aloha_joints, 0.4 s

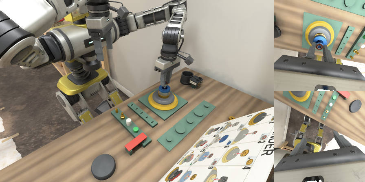R joints 118 24 -69 121 -51 102 -103, 230 -52 1071, 0 0 -100, 50 -87 0, 92. L joints 110 39 -106 113 103 -82 -120, 394 132 902, 0 0 -100, -18 -98 0, 25. Torso joints 318. Base. Camera 639 -371 1289, -50 60 -63, 78 63 -1
[1.914, 0.682, -1.844, 1.968, 1.796, -1.423, -2.094, 0.23, 2.055, 0.415, -1.201, 2.113, -0.882, 1.773, -1.804, 0.84, 0.318, 0.000, 0.000, 0.000]

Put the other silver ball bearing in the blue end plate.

[1.892, 0.675, -1.855, 1.962, 1.775, -1.408, -2.093, 0.21, 2.056, 0.414, -1.201, 2.112, -0.882, 1.774, -1.805, 0.84, 0.318, 0.000, 0.000, 0.000]
